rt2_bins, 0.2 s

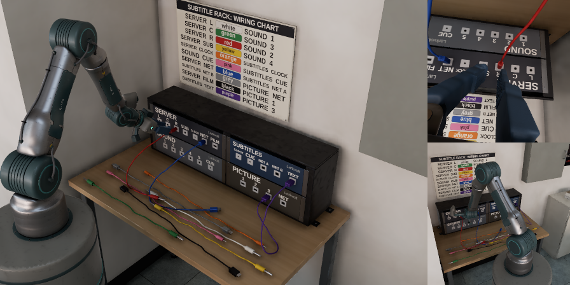R 674 -15 212, 80 -19 -57, 32 93 15, 23. Base. Camera -738 -980 1170, 76 40 -52, 46 -89 -1

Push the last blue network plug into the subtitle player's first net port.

0 97 107 133 129 134 109 189 128 128 128
